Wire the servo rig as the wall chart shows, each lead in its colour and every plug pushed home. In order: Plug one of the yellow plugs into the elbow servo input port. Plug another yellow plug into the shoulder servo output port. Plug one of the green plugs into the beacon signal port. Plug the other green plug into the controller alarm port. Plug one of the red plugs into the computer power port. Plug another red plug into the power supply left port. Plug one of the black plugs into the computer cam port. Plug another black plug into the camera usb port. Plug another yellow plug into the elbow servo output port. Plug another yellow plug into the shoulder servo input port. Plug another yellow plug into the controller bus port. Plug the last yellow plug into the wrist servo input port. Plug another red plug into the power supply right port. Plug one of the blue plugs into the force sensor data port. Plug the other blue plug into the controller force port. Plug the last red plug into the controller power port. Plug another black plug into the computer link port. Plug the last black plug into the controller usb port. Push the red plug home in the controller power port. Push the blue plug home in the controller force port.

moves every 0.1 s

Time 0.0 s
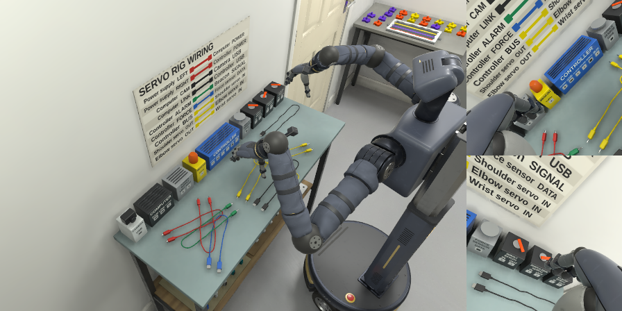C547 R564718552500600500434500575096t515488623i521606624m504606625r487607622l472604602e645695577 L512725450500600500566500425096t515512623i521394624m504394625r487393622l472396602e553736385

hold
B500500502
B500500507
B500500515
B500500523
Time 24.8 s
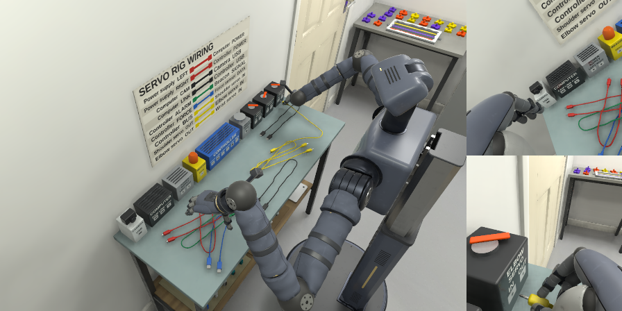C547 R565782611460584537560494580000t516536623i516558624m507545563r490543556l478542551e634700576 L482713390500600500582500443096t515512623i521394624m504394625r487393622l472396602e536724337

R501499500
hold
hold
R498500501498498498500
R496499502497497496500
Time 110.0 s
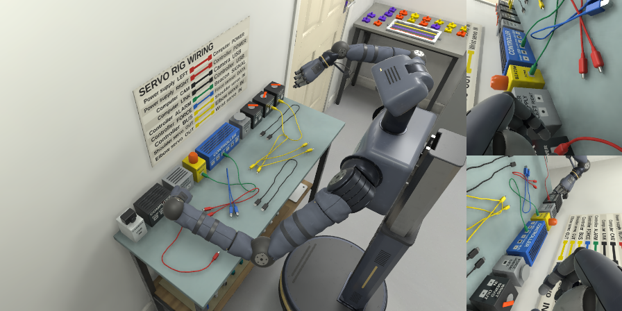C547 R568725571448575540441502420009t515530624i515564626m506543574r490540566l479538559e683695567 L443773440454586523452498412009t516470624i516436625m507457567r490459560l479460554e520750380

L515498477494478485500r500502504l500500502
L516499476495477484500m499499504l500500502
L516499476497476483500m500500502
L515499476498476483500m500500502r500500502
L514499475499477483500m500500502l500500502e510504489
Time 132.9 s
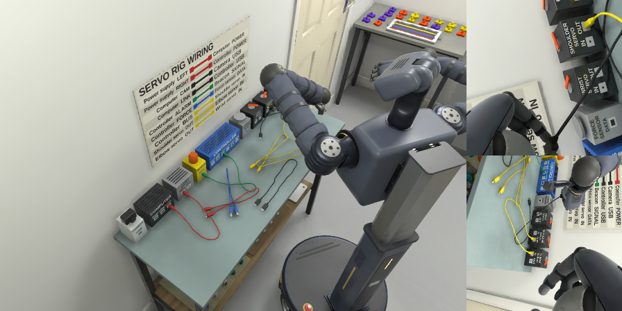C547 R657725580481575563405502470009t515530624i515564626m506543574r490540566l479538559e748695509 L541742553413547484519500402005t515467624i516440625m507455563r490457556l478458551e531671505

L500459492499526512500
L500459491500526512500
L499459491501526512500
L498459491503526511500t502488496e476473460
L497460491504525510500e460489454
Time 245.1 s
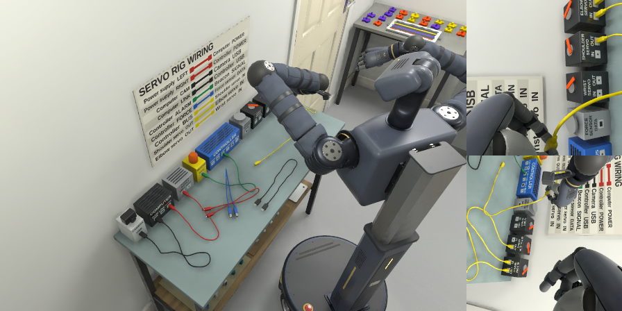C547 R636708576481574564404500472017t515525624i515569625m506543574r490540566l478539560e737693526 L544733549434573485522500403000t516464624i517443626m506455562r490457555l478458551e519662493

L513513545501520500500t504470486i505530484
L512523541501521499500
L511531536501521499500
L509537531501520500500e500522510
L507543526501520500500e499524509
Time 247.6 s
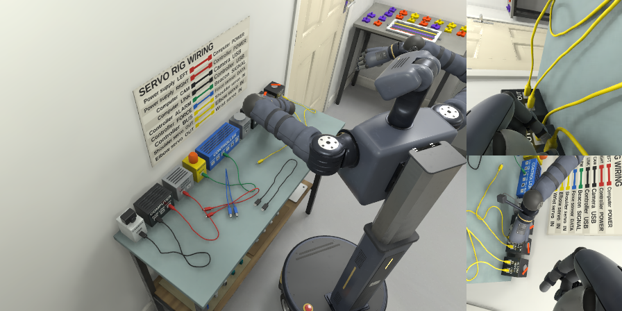C547 R636708576481574564404500472017t515525624i515569625m506543574r490540566l478539560e737693525 L549782590448575541439502421001t516465624i516443626m506455562r490457555l478458551e516700500

hold
L500499499500501500500
L500499498500502500500
L498499499
L497500501
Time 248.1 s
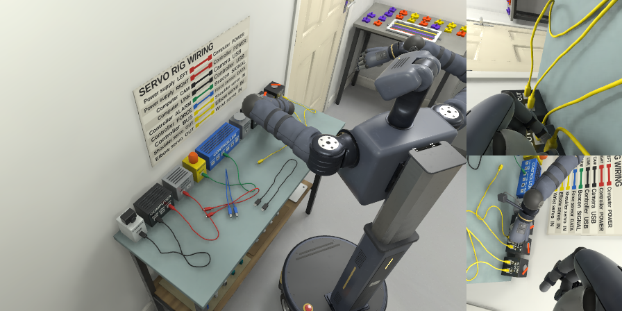C547 R636708576481574564404500472017t515525624i515569625m506543574r490540566l478539560e737693525 L549782590449575542438502422001t516465624i516443626m506455562r490457555l478458551e516700500

L496500502500503500500
L495500501500505500500
L494499501t501485495
L495500502500501499500
L496500503500502500500
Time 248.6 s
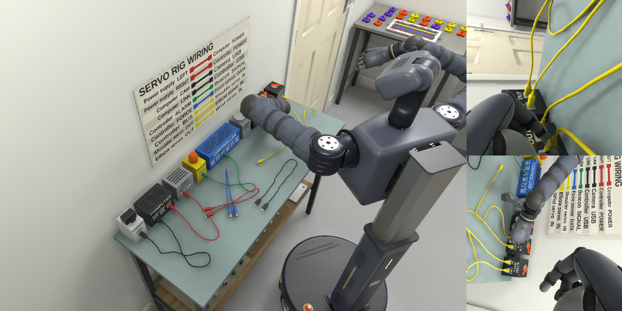C547 R636708576481574564404500472017t515525624i515569625m506543574r490540566l478539560e737693525 L547782591452575545434502425001t516465624i516443626m506455562r490457555l478458551e514700498

L495500504500504500500t501484495i503516494
L493499504500505500500t501481493i503519492
L492499504500505500500t501478491i504522490
L492500504t501475490i505525489
L491500505t501473488i506528486
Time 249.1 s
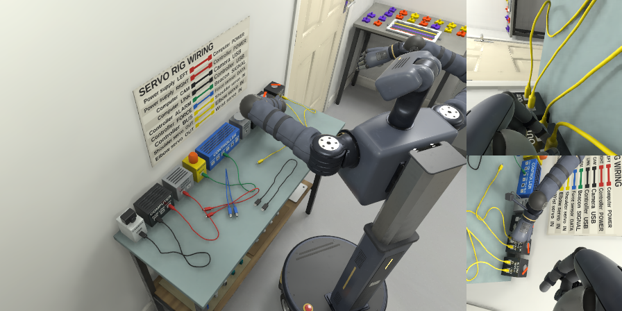C547 R636708575481574564404500472017t515525624i515569625m506543574r490540566l478539560e737693525 L545782592455575548428502431000t517464624i516443626m506455562r490457555l478458551e513699498

L491500506t501471486i506531484
L491500506
L490501505t499471487
L491501505t499472487
hold
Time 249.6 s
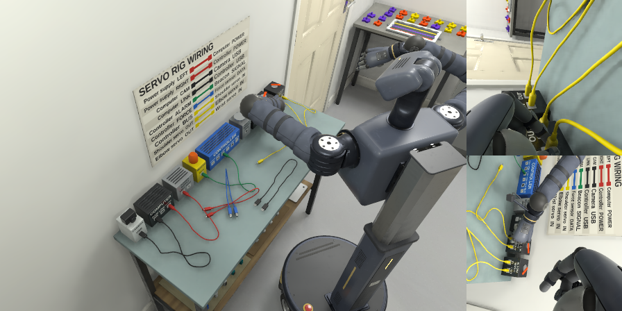C547 R636708575481574564404500472017t515525624i515569625m506543574r490540566l478539560e737693525 L544782593456576548428502431000t518464624i516442626m506455562r490457555l478458551e514699498

hold
L495501503501495501500
L498501502501491501500e506498505
L501500500500491501500
L502500499500493501500
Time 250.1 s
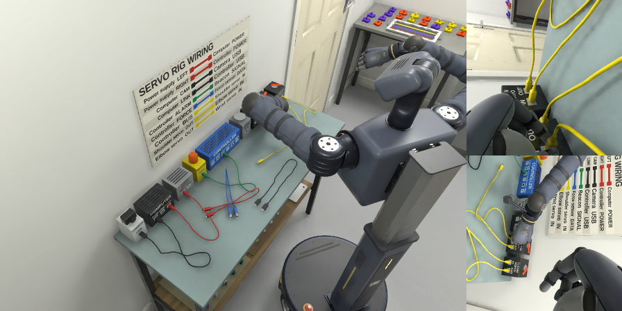C547 R636708576481574564404500472017t515525624i515569625m506543574r490540566l478539560e737693526 L545782593450575543436502423000t516464624i516442626m506455562r490457555l478458551e516699500

L502500499500496500500
Lt500478492i504525489
Lt499487496i502517494m500499500
Lt500486495i503518493
Lt500488496i502515495
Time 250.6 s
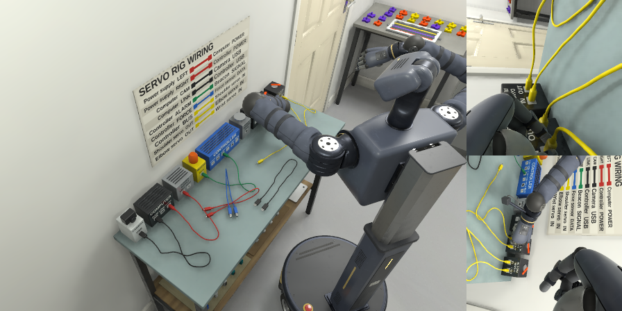C547 R636708576481574564404500472017t515525624i515569625m506543574r490540566l478539560e737693526 L545782593449575542437502422001t515464624i516442626m506454562r490457555l478458551e516699500

L499500500t500495499i501505499m500501500
L499500500t500501500i499499500m500501500
Lt500502500i500498500
L500498500t500503499i500497499
L506490495t500504499i500496499
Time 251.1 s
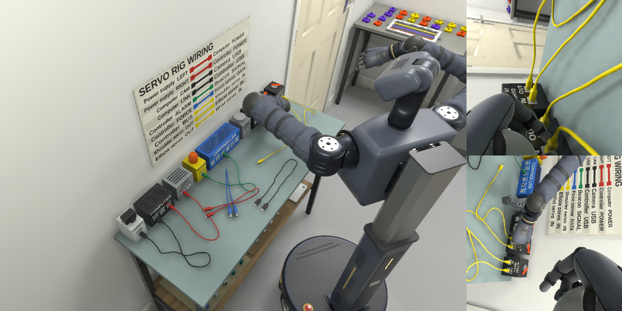C547 R636708576481574564404500472017t515525624i515569625m506543574r490540566l478539560e737693526 L545782592449575542437502422005t515467624i516439626m507455562r490457555l478458551e516699500

L512481488500498500500t500505500i499495499m500501505r500502504l500502504
L508478481500492500500t500503501i499497500m500501504r500501503l500501503
L500481475500486500500m500501508r500502507l501502506
L492489465500480500500m500500504r500501504l500500503
L488496456499475501500l500500503
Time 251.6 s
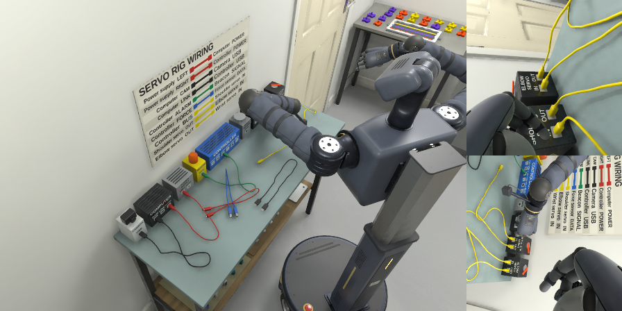C547 R636708576481574564404500472017t515525624i515569625m506543574r490540566l478539560e737693526 L545773577441575529458502409010t514471625i515435626m507457570r490459562l478460556e512693497

L486500451499472501500m500500502r500500502l500500502e497500497
L485500450499472501500r500500502e498501498
L485500451499472501500m500500502r500500502e495504496
L485501451499472501500m500500502r500500502l501500501e496506497
L485501450499472501500m500500502r500500502e496509496
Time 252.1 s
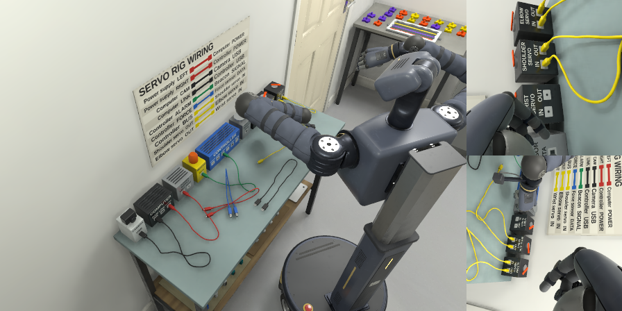C547 R636708576481574564404500472017t515525624i515569625m506543574r490540566l478539560e737693526 L537772549434575495509501400010t514471625i515435626m507457572r490460565l479460558e510695494

L484501451499471501500m499500502e495509496
L484502451499471500500m499499502l500501501e494509494
L484502452499472500500
L485508455499474501500
L487514462499478501500e496514494
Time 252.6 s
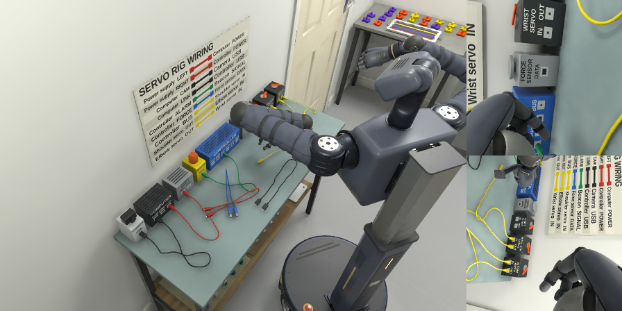C547 R636708576481574564404500472017t515525624i515569625m506543574r490540566l478539560e737693526 L529775522445575463556501417010t514471625i515435626m506456574r490460566l479461560e505701489

L491516472499485500500e500504499
L494513481499492500500e500503499
L498507491e499502499
L499503497499499500500
hold
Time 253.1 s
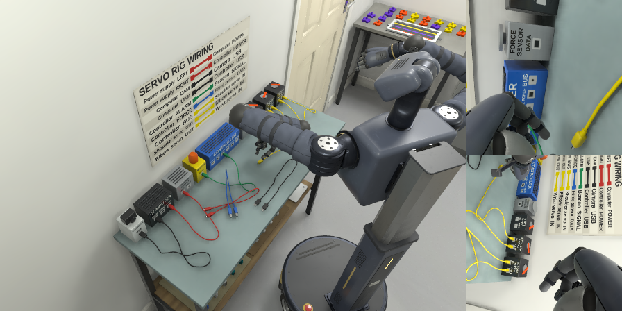C547 R636708576481574564404500472017t515525624i515569625m506543574r490540566l478539560e737693526 L527779515449574456565500424010t514471625i515435626m506456574r490460566l479461560e504702488

L500500500
L501501500t501502500i500499500
L504510502500502500500
L506519504500503500500
L505521503500503500500
L503517502
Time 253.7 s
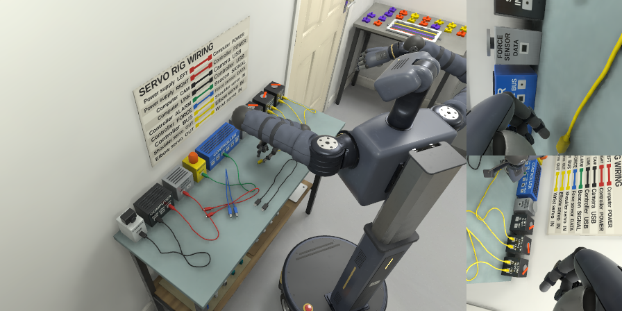C547 R636708576481574564404500472017t515525624i515569625m506543574r490540566l478539560e737693526 L529786516448574458562500422013t515473625i515434626m506456574r490460566l479461560e507707490

L501512500
L500508500
L500505500
hold
hold
Lt500494500i500505500
